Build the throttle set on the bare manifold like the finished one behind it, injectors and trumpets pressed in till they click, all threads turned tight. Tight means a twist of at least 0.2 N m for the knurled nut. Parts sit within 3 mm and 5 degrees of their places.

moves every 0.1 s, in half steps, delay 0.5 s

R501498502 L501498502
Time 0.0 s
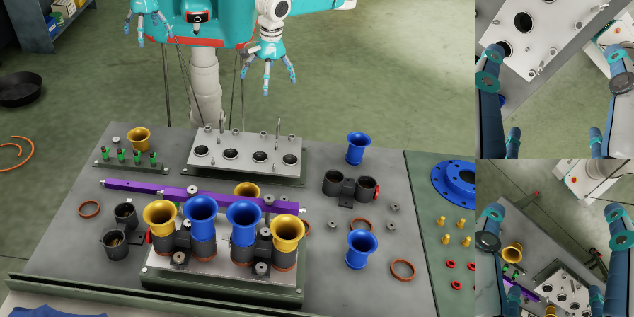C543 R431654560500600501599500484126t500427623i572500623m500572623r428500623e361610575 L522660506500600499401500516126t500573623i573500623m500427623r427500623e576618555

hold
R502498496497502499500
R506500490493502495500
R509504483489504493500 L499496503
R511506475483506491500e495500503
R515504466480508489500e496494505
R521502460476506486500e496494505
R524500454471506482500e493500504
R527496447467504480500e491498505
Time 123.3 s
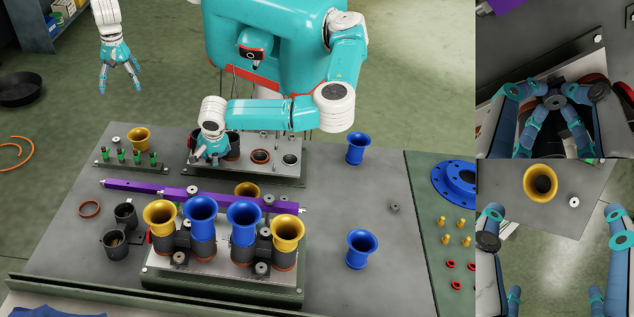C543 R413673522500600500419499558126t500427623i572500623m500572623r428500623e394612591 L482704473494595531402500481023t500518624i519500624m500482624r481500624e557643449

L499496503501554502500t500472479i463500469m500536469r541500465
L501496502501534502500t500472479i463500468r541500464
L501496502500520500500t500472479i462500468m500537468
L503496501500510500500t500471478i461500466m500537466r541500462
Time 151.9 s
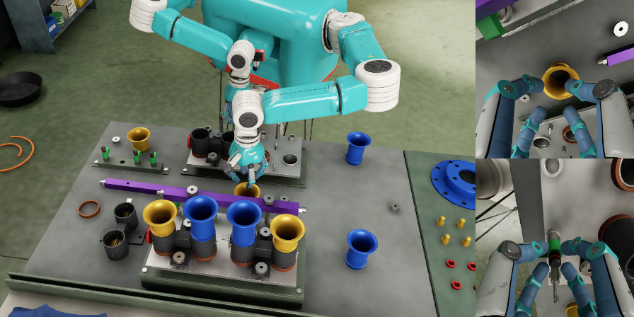C543 R500697509494600498419494442025t500481623i518500623m500519623r482500623e439622535 L506689437500600500403500475034t500524623i525500623m500476623r476500623e577626446

R410492469
R405500467502500499500
R405506467
R406512469499500498500
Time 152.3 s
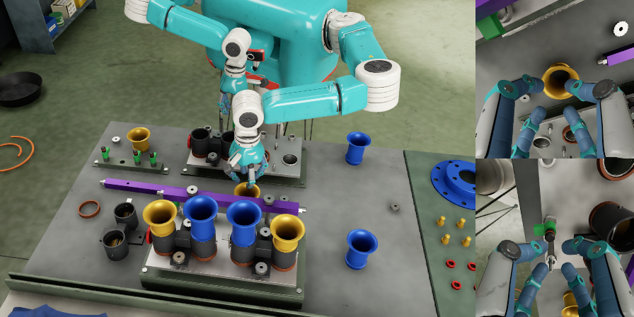C543 R494687507495600498418494442026t500480623i520500623m500520623r480500623e432617539 L506689437500600500403500475034t500524623i525500623m500476623r476500623e577626446

R406514469499498498500
R408518470501498497500
R410524469
R410528469499500498500
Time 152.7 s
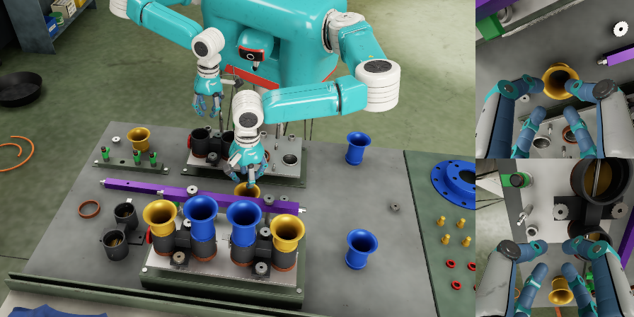C543 R474686500496600499419496442026t500480623i520500623m500520624r480500623e420619546 L506689437500600500403500475034t500524623i525500623m500476623r476500623e577626446

R408532470499500498500
R415532473
R423532475500498500500
R437526479
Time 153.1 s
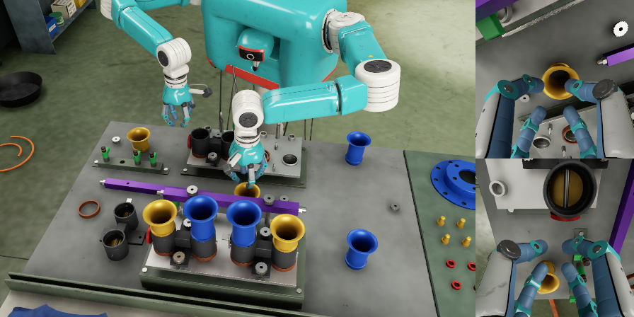C543 R453691492498600499419498441027t500480623i520500623m500520624r480500623e413625551 L506689437500600500403500475034t500524623i525500623m500476623r476500623e577626446

R454520485499500498500
R474514492
R491504496500500500500
hold
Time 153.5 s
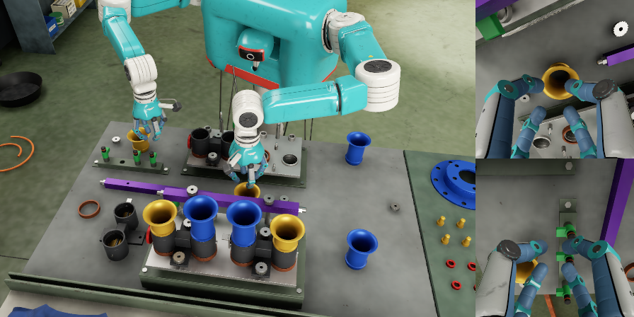C543 R433698486500600499419499441027t500480623i520500623m500520624r480500623e411631553 L506689437500600500403500475034t500524623i525500623m500476623r476500623e577626446

hold
hold
hold
R501506502
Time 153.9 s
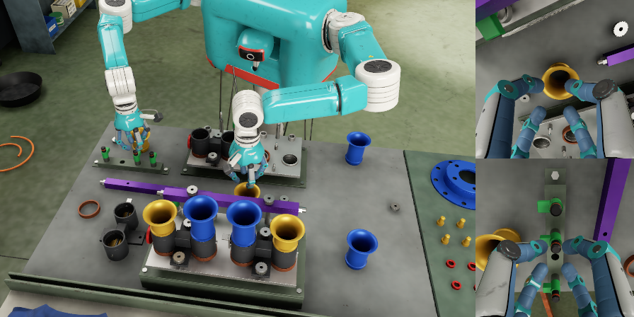C543 R424703483501600499419500441027t500480623i520500623m500520624r480500623e411635552 L506689437500600500403500475034t500524623i525500623m500476623r476500623e577626446

R501516502
R501524502501500502500
R501524502t500504500i497500500m500495500r504500500
R503518501t500505500i496500500m500494500r505500500
R501512502t500505500i496500500r505500500
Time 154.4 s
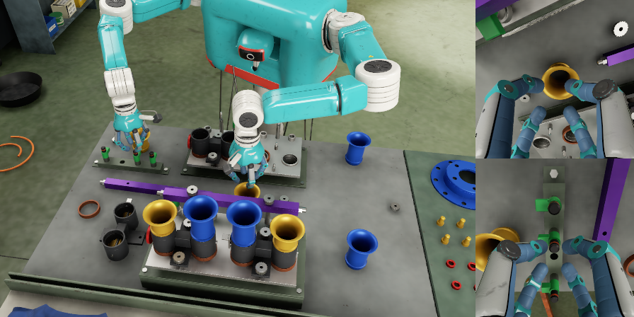C543 R425704483501600499420500441027t500480623i520500623m500520624r480500623e411635552 L506689437500600500403500475034t500524623i525500623m500476623r476500623e577626446

R501506502t500505500i496500500m500494499r505500500
Rt500505500i496500500m500494499r505500500
Rt500505500i496500500m500494500r505500500
Rt500502500i495500500m500499500r505500500
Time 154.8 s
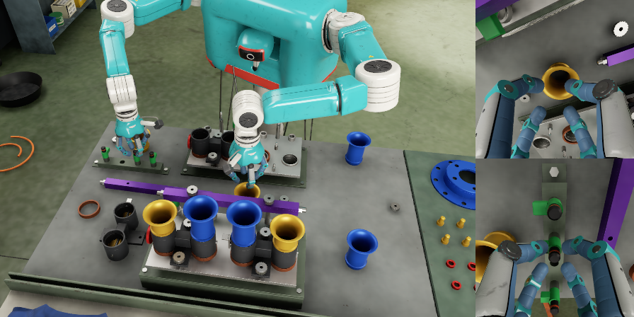C543 R425709483500600500420500441021t500483623i518500623m500517624r482500623e412638552 L506689437500600500403500475034t500524623i525500623m500476623r476500623e577626446

Rt500500499i495500500m500500499r501500499
Ri495500500r500500499
Rt500510495i490500494m500486493r513500493
Rt500523486i473500479m500469478r532500478
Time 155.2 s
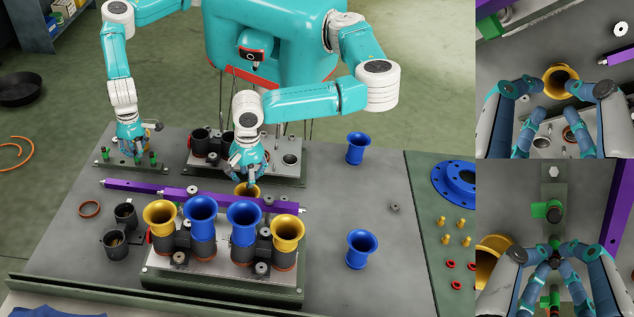C543 R425710483500600500420500441011t500488624i514500623m500512624r487500624e412638551 L506689437500600500403500475034t500524623i525500623m500476623r476500623e577626446

Rt500528480i467500469m500463468r538500467
Ri468500471m500464469
Rt500525481i469500472
Ri469500473
hold
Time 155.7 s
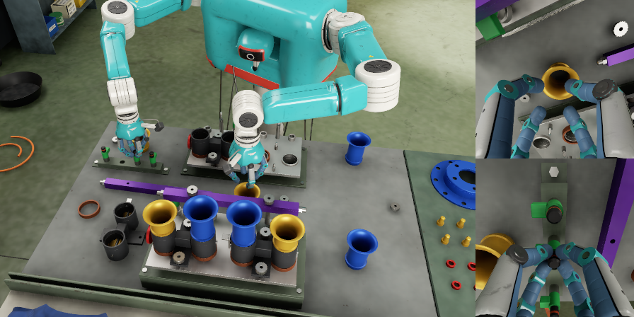C543 R425710483500600500420500441008t500489623i510500623m500511623r488500623e412638551 L506689437500600500403500475034t500524623i525500623m500476623r476500623e577626446

hold
hold
hold
R504496502
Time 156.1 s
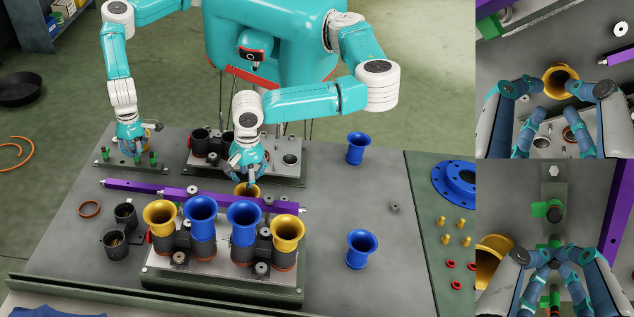C543 R424710483500600500420500441006t500491622i509500622m500511623r489500623e412638551 L506689437500600500403500475034t500524623i525500623m500476623r476500623e577626446

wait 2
R504480502t499529476i464500464m499459460r541500458e500484500
R506462503t499531473i462500459m499457454r543500452
R517442509t499532471i461500456m499456451r544500449
R529434518t499530474i463501461m499458455r543500453
R548436530t499526480i468501470m498461464r540501462
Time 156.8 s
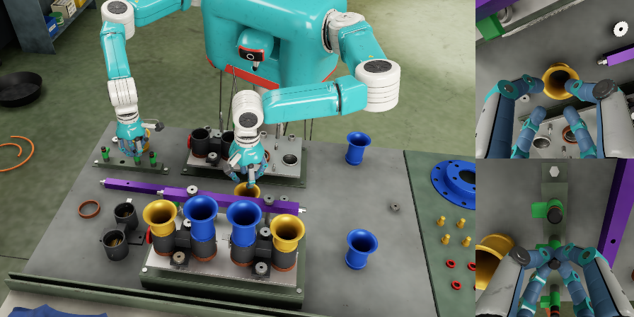C543 R425710483500600500420500441007t500491622i509500622m500511623r489500623e412638552 L506689437500600500403500475034t500524623i525500623m500476623r476500623e577626446

R568446541t499524482i470501474m498463468r538501466
R583462547t499524482i470501474m498463468r538501466
R588478548t499524483i470501474m498463468r538501466
R589490550t499524483i470501474m498463468r538501466
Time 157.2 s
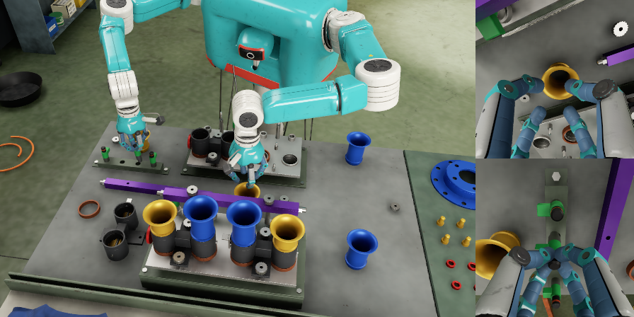C543 R427701484500600500420500441006t500492622i508500621m500511623r489500623e411631553 L506689437500600500403500475034t500524623i525500623m500476623r476500623e577625446

R589492550t499524483i470501474m498463468r538501466
R590494552t499524482i470501474m498463468r538501466
R590496552t499524482i470501474m497463468r538501466
R583500547t499524482i470501474m497463468r538501466e525490476
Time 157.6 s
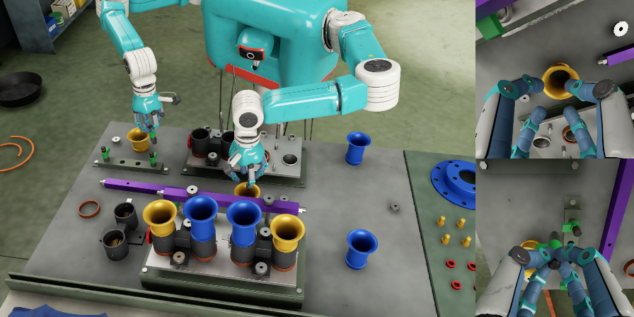C543 R442692493500600500420499441006t500491622i508500621m500511623r488500623e409624555 L506689437500600500403500475034t500524623i525500623m500476623r476500623e577625446

R572504541t499524482i470501474m497463468r538501466e527494475
R556510532t499524482i470501474m497463467r538501465e519500482
R536514523t499524482i470501474m497463467r538501465
R518506511t499524482i470502474m497463467r538501465
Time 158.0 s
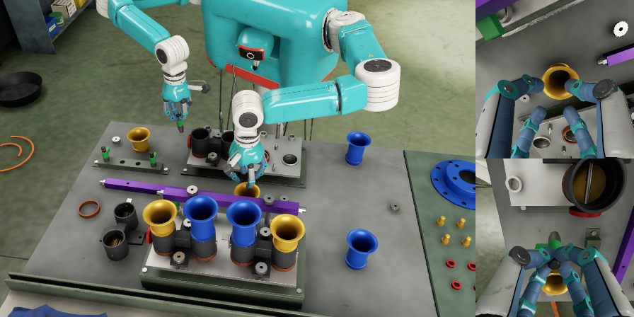C543 R462691504500600500420499441006t500491622i508500621m500511623r488500623e412622553 L506689437500600500403500475034t500524623i525500623m500476623r476500623e577625446

Rt499524483i470502475m497463468r538501465
R501498502t499524483i470502475m497463468r538501465
Rt499524483i470502475m497463467r538501465
Rt499524483i470502475m497463467r538501465
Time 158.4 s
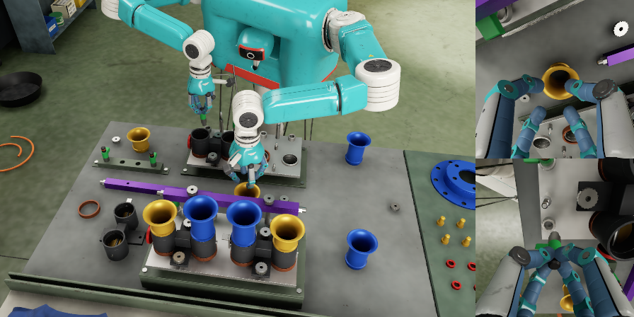C543 R476693512500600500420500441006t500491622i508500621m500511623r488500623e417622548 L506689437500600500403500475034t500524623i525500623m500476623r476500623e577626446

Rt499524483i471502475m497463467r539501464
Rt499524483i471502475m497463467r539501464
R500498500t499524483i471502475m497463467r539502464
Rt499523483i471502475m497463467r539502464
Rt499523483i471502476m497463467r539502464
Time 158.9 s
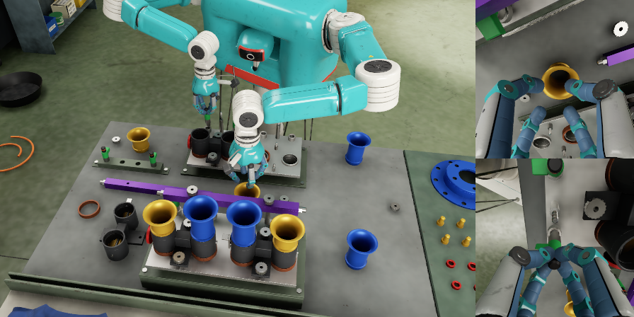C543 R477694512500600500419500441006t500491622i508500621m500511623r489500623e417622548 L506689437500600500403500475034t500524623i525500623m500476623r476500623e577626446

Rt498523483i471502476m497463467r539502464
Rt498523483i471502476m497463467r539502463
R501498502501500502500t498523483i471502476m496463467r539502463
R503502501501498506500t498523483i471502476m496463466r539502463
R505504501502498511500t498523483i471502476m496463466r539502463
R505504501503498512500t498523483i471502476m496463466r539502462
R503508501502500508500t498523483i471502476m496463466r539502462
R501512502t498523483i471502476m496462466r539502462
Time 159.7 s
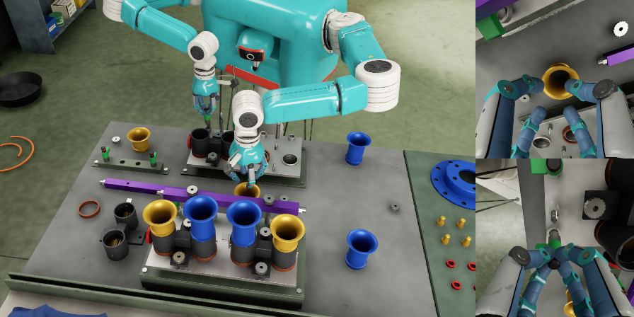C543 R477694512500600500419500441006t500491622i508500621m500511623r489500623e417622548 L506689437500600500403500475034t500524623i525500623m500476623r476500623e577626446

R501514502t498523483i472502476m496462466r539502462
R501514502t498523484i472502477m496462466r539502462
R501514502t498523484i472502477m496462466r539502462
R501516502t498523484i472502477m496462466r539502462
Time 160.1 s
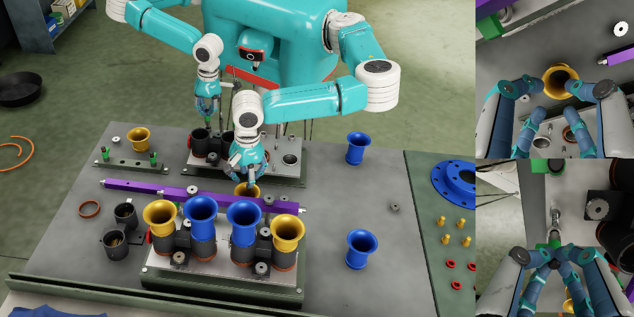C543 R478695512492600502421495439006t500491622i508500621m500511623r489500623e421622545 L506689437500600500403500475034t500524623i525500623m500476623r476500623e577626446

R501520502t498524482i470502475m496461463r541502459
R501526502t500529476i464500464m500459460
R501528502t500531471i462500458m500457453r543500453
R501528502t500532469i461500455m500457450r544500450
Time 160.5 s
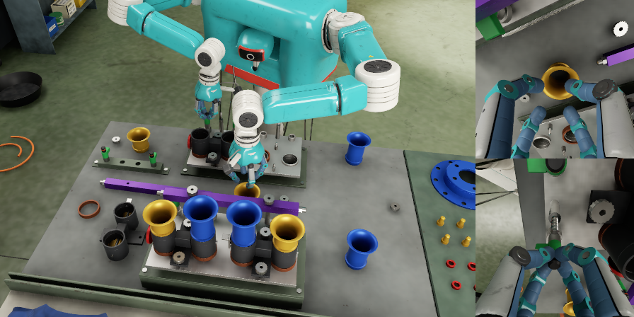C543 R478699512492600502420495440006t500491622i508500621m500511623r489500623e421624544 L506689437500600500403500475034t500524623i525500623m500476623r476500623e577626446

R501522502t500532470i462500456
R499514503
R501504502
R501496502502500499500
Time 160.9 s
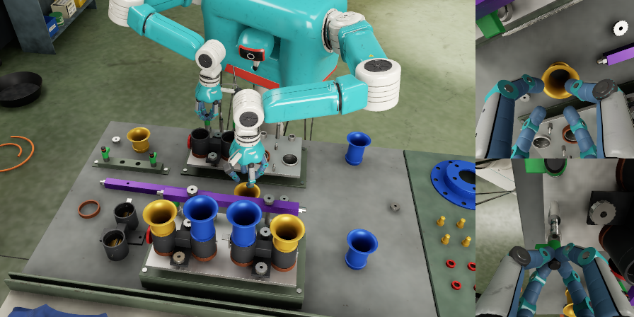C543 R478699512492600501420494440006t500491622i508500621m500511623r488500623e422624544 L506689437500600500403500475034t500524623i525500623m500476623r476500623e577626446

R501494502
R501492502t500530473i463500460m500457454r543500454
Ri463500459m500457453r543500453
Rt500532471i462500456m500456450r544500450
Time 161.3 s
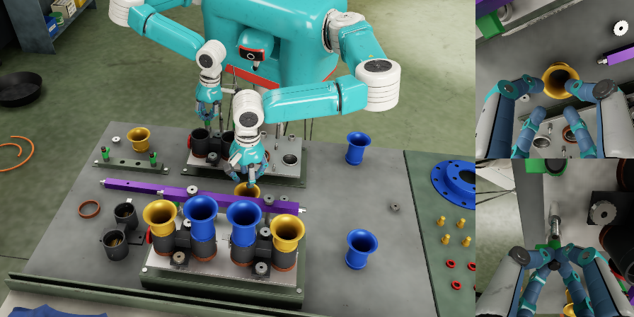C543 R478699512491600502420494440006t500492622i508500621m500511623r488500623e422624544 L506689437500600500403500475034t500524623i525500623m500476623r476500623e577626446

hold
R501496502
hold
hold
hold
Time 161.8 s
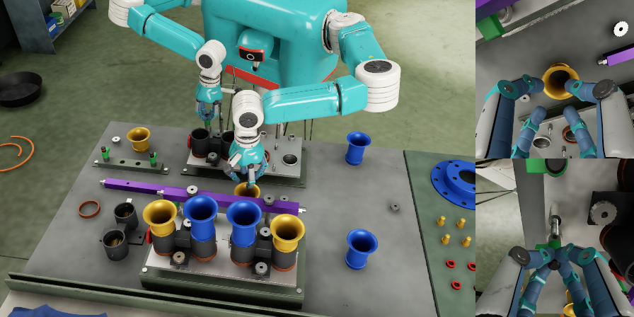C543 R478699512492600502420495440006t500492622i508500621m500511623r488500623e422624544 L506689437500600500403500475034t500524623i525500623m500476623r476500623e577626446

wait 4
R501498502t500524481i469500472m500463468r537500468
Rt500508496i489500494m500487494r513500494
Rt500499500i501500500m500501500r499500500
R501498502t500498500i502500500m500502500r498500500
Rt500497499i502500499m500503499r497500499
Rt500496499i503500499m500504499r496500499
Rt500493500i507500500m500506499r495500499
Rt500495501i506500501m500505500r496500500
Rt500497501i505500502m500503501r498500500
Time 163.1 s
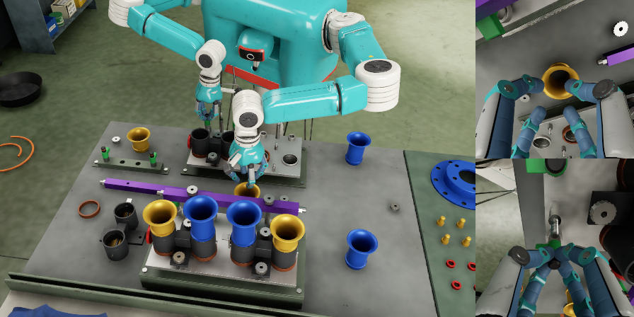C543 R478699512492600502420495440010t500490623i510500622m500513624r486500624e422624544 L506689437500600500403500475034t500524623i525500623m500476623r476500623e577626446

Rt500499501
R501494502i502500501
R501476502
R498458504t500499500
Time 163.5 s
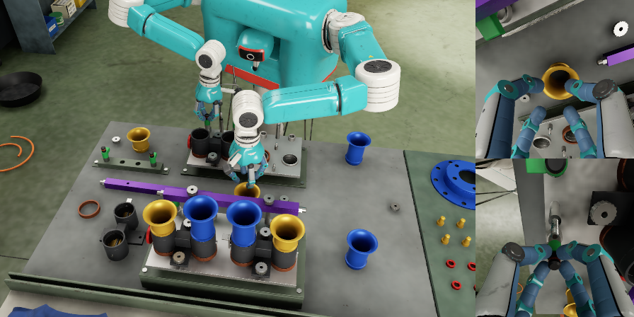C543 R478699512492600502420495440020t500484622i514500621m500517622r482500623e422624544 L506689437500600500403500475034t500524623i525500623m500476623r476500623e577626446

R486450508
R471452514
R451470524499500498500
R433490532
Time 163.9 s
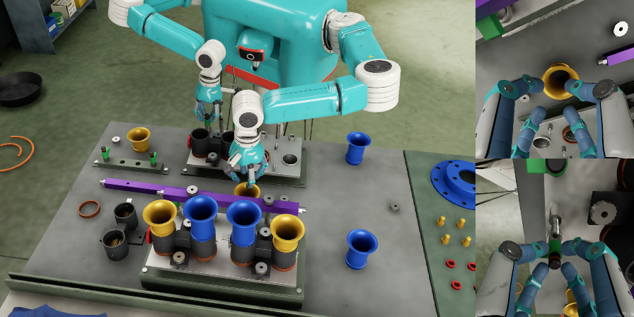C543 R478697512492600502420495440024t500482623i518500623m500519623r481500623e422623544 L506689437500600500403500475034t500524623i525500623m500476623r476500623e577626446

R416502539501500497500
R409506542500500496500
R403508545
R403508545499500498500e449500595
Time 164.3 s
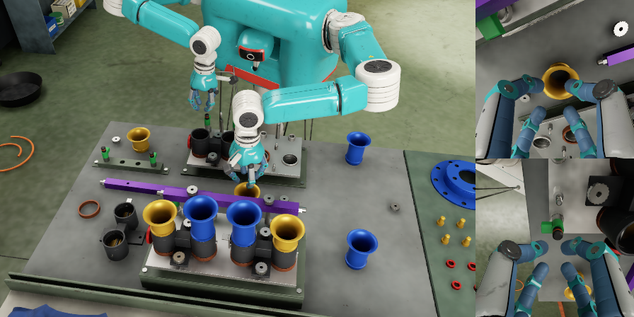C543 R471688515492600502420495440025t500481623i518500623m500519623r481500623e416618551 L506689437500600500403500475034t500524623i525500623m500476623r476500623e577626446

R405508544499500498500e457498597
R406508545499500498500
R403510545501500497500
R405512544501500497500
